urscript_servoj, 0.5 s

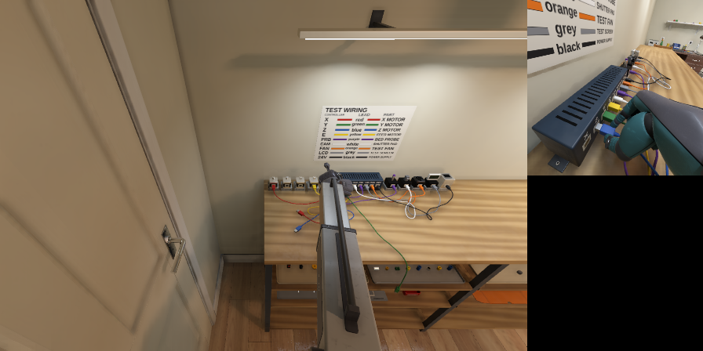R joints 29 78 250 -41 -48 107, 756 -481 895, 49 -13 -86, -26 -97 0, 0, tips 16 34 122, 16 60 122, 7 32 71, -8 29 64, -17 31 57. Torso joints 714. Base. Camera 35 144 1704, 74 -23 -64, -30 -95 0
servoj([0.5047, 1.3583, 0.250, -0.7117, -0.8345, 1.8590])
rq_move(255)
set_thumb([0.016, 0.034, 0.122])
set_index([0.016, 0.060, 0.122])
set_middle([0.007, 0.032, 0.071])
set_ring([-0.008, 0.029, 0.064])
set_little([-0.017, 0.031, 0.057])
set_torso([0.714])
set_base([0.000, 0.000, 0.0000])

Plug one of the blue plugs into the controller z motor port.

servoj([0.5042, 1.3578, 0.249, -0.7124, -0.8342, 1.8598])
rq_move(254)
set_thumb([0.017, 0.043, 0.119])
set_index([0.017, 0.052, 0.120])
set_middle([0.007, 0.033, 0.071])
set_ring([-0.008, 0.029, 0.063])
set_little([-0.016, 0.031, 0.058])
set_base([0.000, 0.000, 0.0001])
